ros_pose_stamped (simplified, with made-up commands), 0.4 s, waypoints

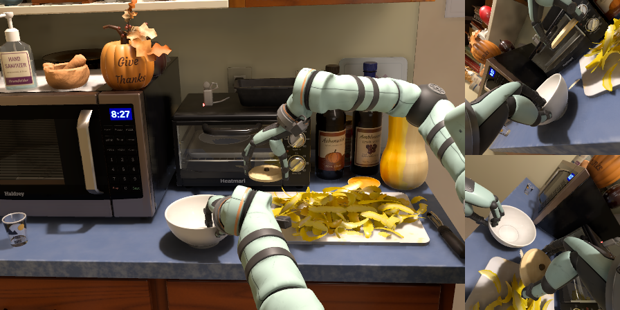R 488 -408 130, -1 0 -100, 92 -40 -1, 70, tips 12 -1 105, 18 81 105, 3 82 105. L 581 -290 58, 22 -38 -90, -45 78 -44, 1, tips 13 -36 104, 18 -49 105, 3 -50 106. Camera 461 574 541, 9 -93 -35, -100 -8 -4
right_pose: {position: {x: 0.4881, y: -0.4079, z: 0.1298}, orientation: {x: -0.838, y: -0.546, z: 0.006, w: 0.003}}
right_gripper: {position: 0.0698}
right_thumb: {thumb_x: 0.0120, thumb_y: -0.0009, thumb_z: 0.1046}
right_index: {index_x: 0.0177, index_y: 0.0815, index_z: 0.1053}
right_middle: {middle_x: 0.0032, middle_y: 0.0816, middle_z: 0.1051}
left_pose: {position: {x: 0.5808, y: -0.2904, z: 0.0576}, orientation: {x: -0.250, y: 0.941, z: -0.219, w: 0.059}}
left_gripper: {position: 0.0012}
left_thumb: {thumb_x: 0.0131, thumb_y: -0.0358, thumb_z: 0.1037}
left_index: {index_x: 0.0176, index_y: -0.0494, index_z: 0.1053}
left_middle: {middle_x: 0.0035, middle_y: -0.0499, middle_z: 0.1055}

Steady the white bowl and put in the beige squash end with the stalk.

right_pose: {position: {x: 0.5541, y: -0.3793, z: 0.1283}, orientation: {x: -0.753, y: -0.658, z: 0.003, w: 0.000}}
right_gripper: {position: 0.0552}
right_thumb: {thumb_x: 0.0120, thumb_y: 0.0060, thumb_z: 0.1054}
right_index: {index_x: 0.0175, index_y: 0.0775, index_z: 0.1059}
right_middle: {middle_x: 0.0034, middle_y: 0.0791, middle_z: 0.1052}
left_pose: {position: {x: 0.5808, y: -0.2902, z: 0.0573}, orientation: {x: -0.250, y: 0.941, z: -0.220, w: 0.058}}
left_gripper: {position: 0.0000}
left_thumb: {thumb_x: 0.0131, thumb_y: -0.0388, thumb_z: 0.1028}
left_index: {index_x: 0.0178, index_y: -0.0466, index_z: 0.1046}
left_middle: {middle_x: 0.0035, middle_y: -0.0473, middle_z: 0.1045}
